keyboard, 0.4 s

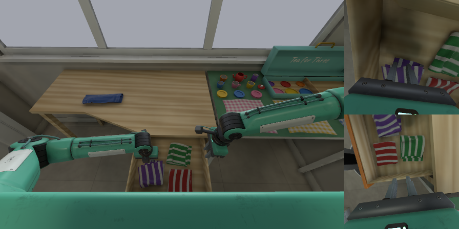R 156 585 243, -20 98 -3, 0 3 100, 25. L -124 741 264, 0 100 0, 100 0 0, 25. Base. Head 0 52. Camera 1395, 0 79 61, 100 0 0

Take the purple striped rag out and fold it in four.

L> a1 f9 w1
